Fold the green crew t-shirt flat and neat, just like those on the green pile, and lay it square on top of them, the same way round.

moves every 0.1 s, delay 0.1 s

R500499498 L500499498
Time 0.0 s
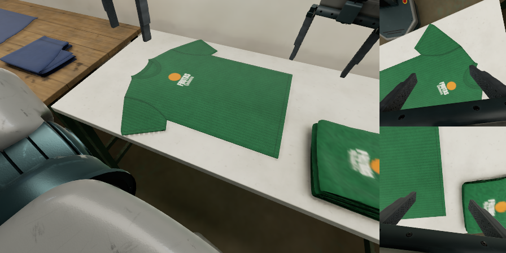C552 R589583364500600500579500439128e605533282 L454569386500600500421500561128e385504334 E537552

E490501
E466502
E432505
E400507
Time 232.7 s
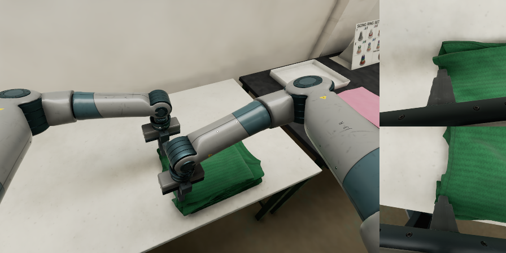C548 R488668309496600498592504538000e567579335 L468668355496600498592505538000e394582326 E500548

R486505492501500498500 L484505495501500498500e484500492
R485505492501500498500 L485504494501500498500
R486503492502500498500 L484503494501500497500
R485502492502500497500 L485501494502500497500
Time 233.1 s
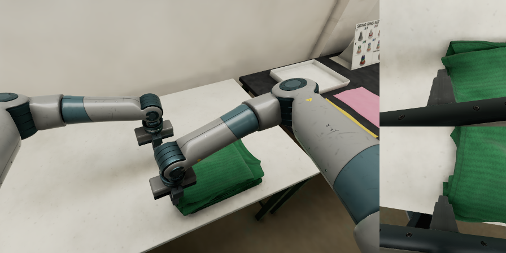C548 R483670307498600499592502538000e560581335 L463670353498600499592502538000e388582323 E500548

R484500492502500496500 L483501493502500496500
R482500492502500495500 L483500493502500495500
R483499493502500495500 L483499492502500494500
R485499493503500494500 L485498493502500494500
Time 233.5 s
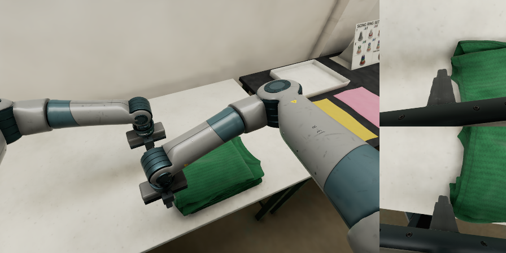C548 R478671304503600501592497538000e549581334 L458671352503600501592497538000e379582318 E500548

R489497495503500494500 L489497494503500494500
R492495496503500494500 L493495495503500494500
R494490498503500494500 L496490496503500494500
R496486499503500494500 L497486496503500494500
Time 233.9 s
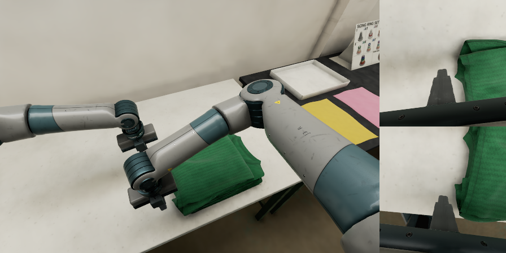C548 R474670303510599504592489538000e540580334 L454670350510599504592490538000e372582312 E500548

R497483500503500494500 L499483495502500494500
R497483501502500494500 L499483495502500494500
R499485501502500495500 L501485496502500495500
R500488501 L501488498
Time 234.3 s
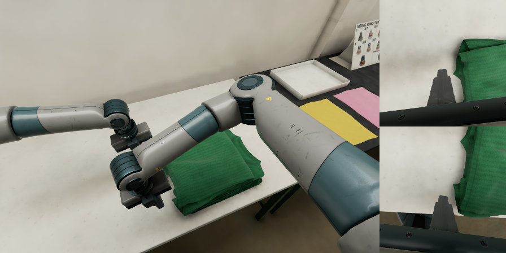C548 R472665303517598507591482538000e534576334 L453665349516598507591482537000e367580308 E500548

R501492500501500498500 L502491498501500498500
hold
hold
L500499499
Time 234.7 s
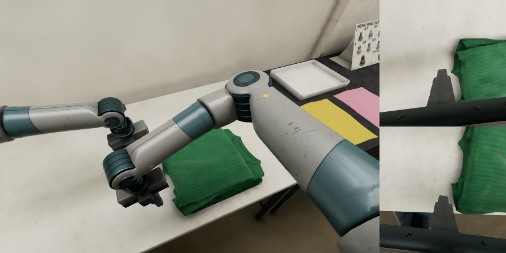C548 R472663304519598508590479537000e533574333 L453663349519598508591480537000e366579308 E500548

hold
hold
hold
R503500499501500498540 L502499501501500498540
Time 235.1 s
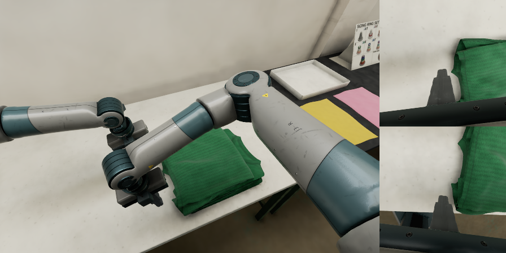C548 R472663304519598508590479537000e533574333 L453663349519598508591480537000e366579307 E500548

R505500499502500496540 L503500504502500496540
R508501499503500494540 L504501507503500493540
R511502498504500491540 L505503509504500491540
R514503499505500488540 L508504512505500488540
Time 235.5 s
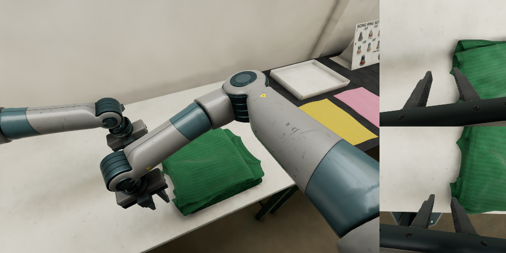C548 R474663304524597510589474537055e530574333 L454663350524597510589474537067e364581305 E500548

R517503499506500486540 L510504515506500486540
R519504499507500485540 L511505516507500484500
R520505498507500484500 L512505516507499483500
R521506498507500484500 L513506516507499483500
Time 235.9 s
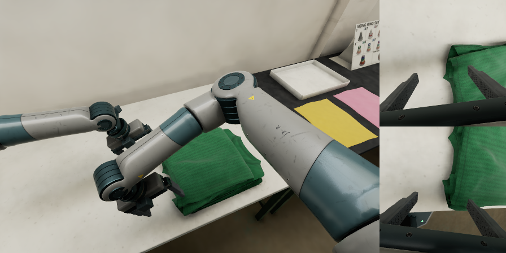C548 R479665304538591516584459535120e522574330 L457665355538591515584459535120e361585300 E500548

R521506499507500484500 L514506516508499483500
R521507499506499485500 L514508516507500484500
R521509499506499487500 L514509516507500486500
R522511498505500488500 L515510515506500487500
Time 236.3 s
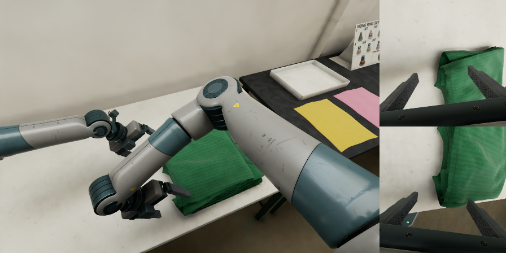C548 R486667304553582522575442532120e515577327 L461668361554581522575441531120e360590297 E500548

R522511499505500489500 L517511514506499488500
R523511499505500489500 L519511513505499489500e509517501
R524509500505500489500 L521509513505499489500
R524506502504500491500 L522505512504500491500
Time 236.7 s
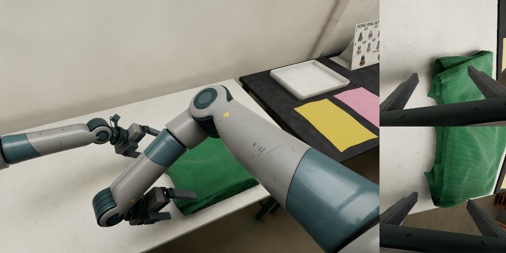C548 R493671304563573527567431528120e512581325 L467671366565571527566430528120e362596296 E500548

R524503504503500493500 L522503510503500494500
R522502506502500495500 L522501509502500496500
R521501506502500496500 L521500507
R517500506 L518500505501500499500
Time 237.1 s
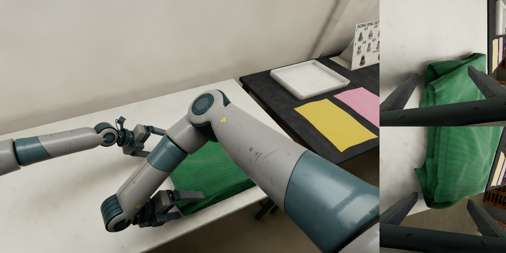C548 R500672305569566529561425526120e513582325 L473673369570566529560425526120e366599298 E500548

R513499505501500498500 L514499503501500499500
hold
hold
hold
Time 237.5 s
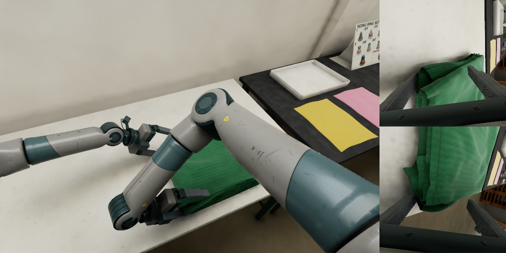C548 R503673307571564530559423525120e514582325 L477673371571565529560424525120e368601300 E500548

hold
R501497499 L502497499
R501495499 L502495499
R501492499 L502491499
R501490499 L502489498
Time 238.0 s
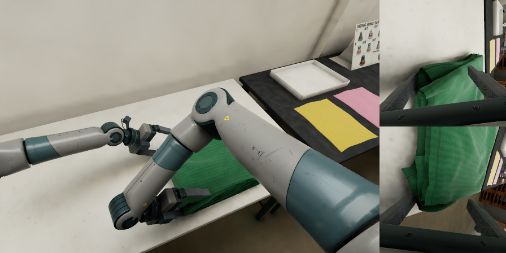C548 R504672307571564530559423525120e514581326 L478672371571564529559424525120e368600300 E500548

R501488500 L502486498
R501486500 L502485497
R501485500 L502484497
R500485500 L503484496501500500500
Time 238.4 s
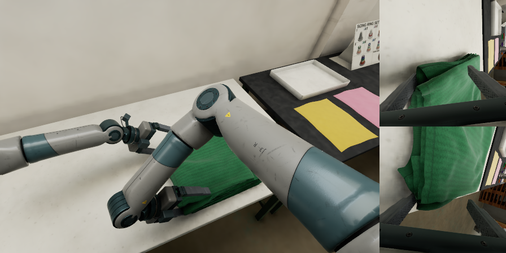C548 R504668307571564530559423525120e515578327 L478668371571564529559424525120e367598300 E500548

R500486501 L503484495
R499486503501500499500 L503485493501500499500
R498486504 L504486490
R496487506 L504487488
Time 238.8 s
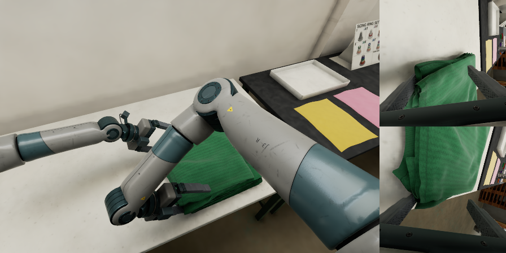C548 R503664308571564530559423525120e515575327 L478664369571564530559423524120e365597299 E500548

R496490507 L505489486500500499500
R496493508501500499500 L505492486
R496495508 L505495485500500499500
R496496508 L505496485501500499500
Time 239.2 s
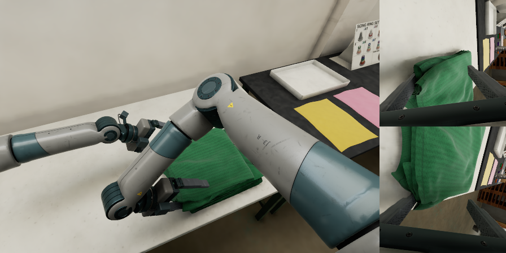C548 R502661310571563530558422524120e514573328 L479661365571563530558422524120e364597298 E500548

R496497509500500499500 L506497484
R496497509 L506497484
R496498509 L507497483500500499500
R496498510 L507498483
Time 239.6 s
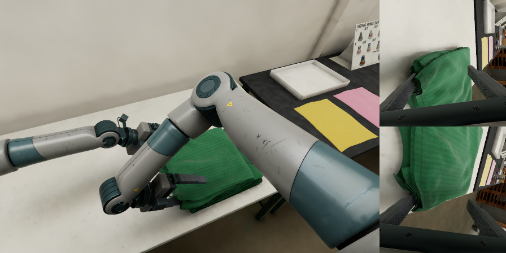C548 R500660314572562530557422524120e514572328 L481660361572562531558422524120e363598295 E500548

R497498509501500500500 L507498484
R497498508 L506498486
R498499506 L506499488
R499499505 L505499491
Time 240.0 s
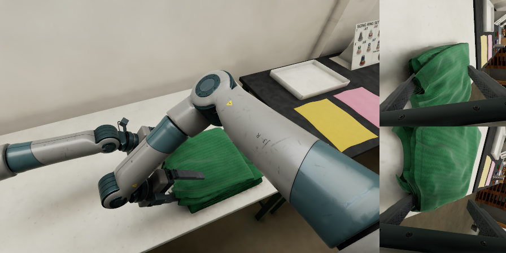C548 R499659317572562530557422524120e514571327 L482659356572562531557421524120e362600293 E500548

L503499494
hold
hold
hold
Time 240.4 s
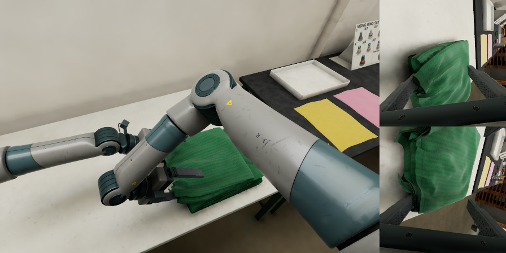C548 R498659318572562530557422524120e514571328 L483660354572562531557421524120e362601293 E500548

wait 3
R501499497 L501499501
R502499495 L499499504
R503499492 L498499508e500492506
R505500490 L496499511e501490508
R506500488 L495499514
